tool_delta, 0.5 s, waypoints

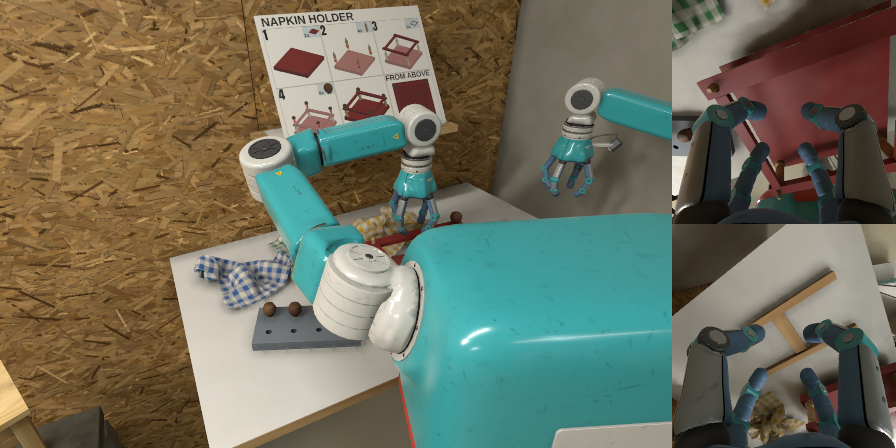R 524 430 912, 0 100 0, -79 0 -61, 51, tips 0 -32 123, 32 0 123, 0 32 123, -32 0 123. L 146 440 779, 0 100 0, 69 0 73, 46, tips 0 30 123, 30 0 123, 0 -30 123, -29 0 123. Base. Camera 603, -2 49 87, 100 4 0

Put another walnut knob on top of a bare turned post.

R500500500500500500499t500500500i500500500m500500500r500500500 L555315513501500500500i500500500m500499500r500500500 B500500500
